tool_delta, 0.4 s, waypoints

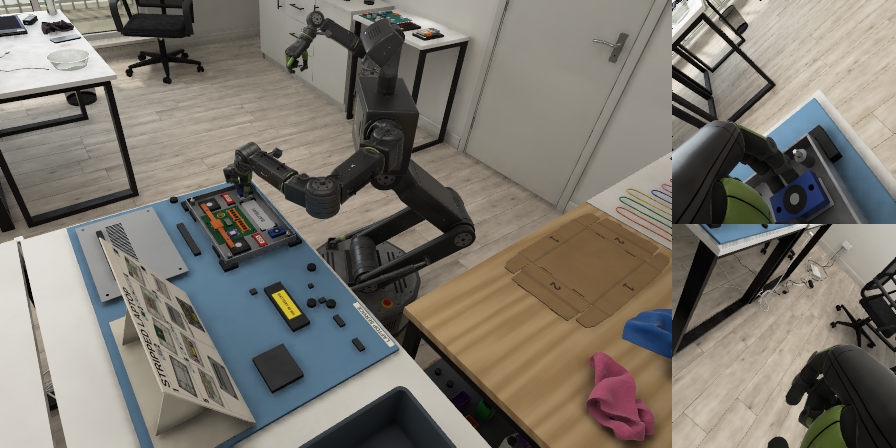R -109 748 1892, 0 100 0, -72 0 -70, 17, tips 17 24 107, 17 70 108, 7 43 74, -10 40 66, -21 39 59. L -247 909 1253, -1 100 0, 53 0 -85, 26, tips 14 -25 125, 24 -66 125, 6 -66 125, -10 -42 56, -22 -42 51. Base. Camera 954, 5 64 77, 100 -7 0

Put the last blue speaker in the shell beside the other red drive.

R500500500500500500501t500500501i501499500m500500499r500500499l501500499 L501499507500501500485t501487497i499505499m499507498r500500500l500500500 B500500500
